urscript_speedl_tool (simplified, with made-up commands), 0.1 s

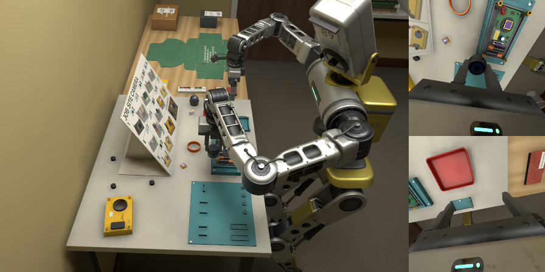R 146 818 1214, -1 100 0, 2 0 100, 110. L 63 828 867, 0 100 0, 100 0 -1, 35. Base. Camera 942, 3 67 74, 100 -4 0

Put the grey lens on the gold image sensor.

right: speedl(in_tool([0.000, 0.000, 0.000, 0.00, 0.00, 0.00]), a=5)
right: rq_move(0)
left: speedl(in_tool([0.208, 0.123, 0.009, 0.00, 0.00, 0.00]), a=5)
left: rq_move(184)
set_base([0.000, 0.000, 0.00])
